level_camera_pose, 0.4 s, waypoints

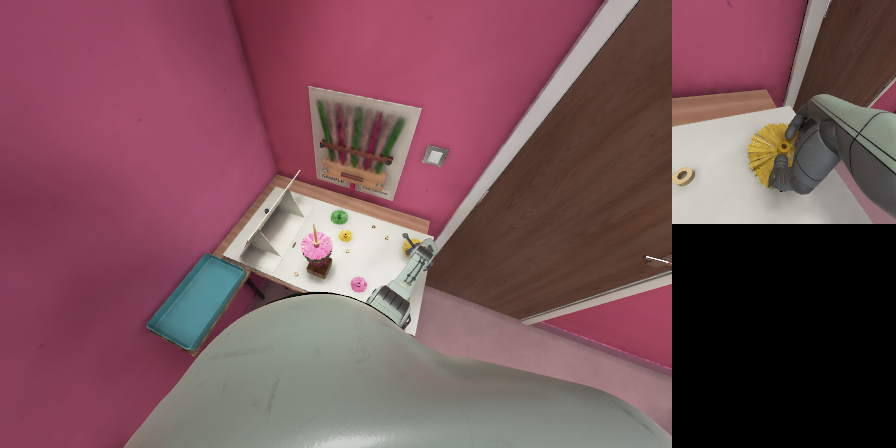R 386 965 529, -17 92 35, 91 0 42, 19, tips 22 30 129, 23 83 130, 8 53 89, -13 49 80. Base. Head -14 55. Camera 998, 0 82 57, 100 0 0
R596741382483592535591500542019t500500500i500500500m500500500r500500500 B500500500 E500500

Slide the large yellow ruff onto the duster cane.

R598745383483592535591500542005t500510500i501492500r499499500
